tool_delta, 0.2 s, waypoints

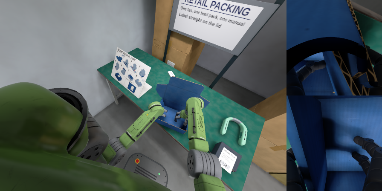R 307 779 314, 2 100 0, -90 2 43, 77, tips 19 -46 147, 18 47 147, -18 47 147, -18 -46 146. L 125 774 403, 20 88 43, -90 0 43, 42, tips 18 28 130, 18 -30 130, -18 -24 131, -18 26 129. Base. Camera 797, 0 81 58, 100 0 0

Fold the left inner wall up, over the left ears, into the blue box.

R504497513505501501501t500500500i500501502m500496500r500500500 L501505502500500500483t500498500i500507498m500508497r500497499 B500500500
